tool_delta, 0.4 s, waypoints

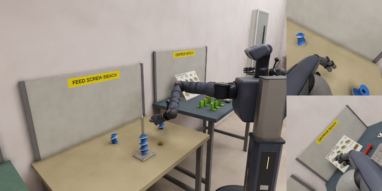R 849 257 1574, -99 6 13, 13 -5 99, 96, tips 15 -12 123, 21 106 124, 4 106 125, -13 107 122, -28 104 102. L 93 585 1387, 12 60 79, 99 -8 -8, 74, tips 15 -3 124, 24 -91 125, 6 -91 126, -10 -40 66, -21 -39 59. Camera 731, -1 27 96, 100 4 0

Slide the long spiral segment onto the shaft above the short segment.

R500500500 L520486553458491529501t500500501i500500500m500500500r500500500l500500500
